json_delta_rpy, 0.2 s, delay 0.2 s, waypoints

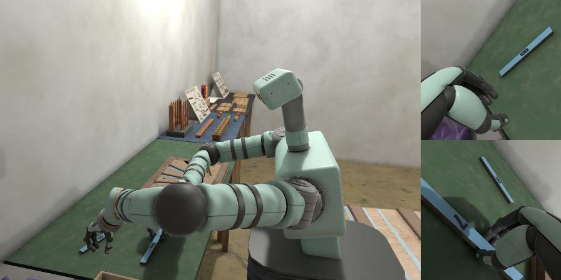R 510 81 6, 0 0 -100, 100 0 0, 13, tips 13 27 104, 18 52 105, 3 53 105. L 613 250 66, 0 0 -100, -98 18 0, 26, tips 13 -21 104, 18 -59 105, 3 -59 105. Base. Camera 184 867 638, 19 -93 -32, -98 -21 4

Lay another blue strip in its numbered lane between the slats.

{"right": {"position": {"x": 1.6, "y": -9.3, "z": 44.9}, "rotation": {"roll": 0.1, "pitch": -0.1, "yaw": 0.1}, "grip": 0.00, "thumb": {"thumb_x": 1.0, "thumb_y": 12.3, "thumb_z": -3.5}, "index": {"index_x": -1.0, "index_y": -9.0, "index_z": -3.0}, "middle": {"middle_x": 0.1, "middle_y": -3.1, "middle_z": -1.4}}, "left": {"position": {"x": 0.5, "y": 0.8, "z": -0.4}, "thumb": {"thumb_x": -0.7, "thumb_y": -0.2, "thumb_z": 0.0}, "index": {"index_x": 0.0, "index_y": 0.0, "index_z": 0.5}, "middle": {"middle_x": 0.0, "middle_y": -0.1, "middle_z": 0.0}}, "base": {"forward": -0.1, "left": 0.7, "turn_left": 0.0}}
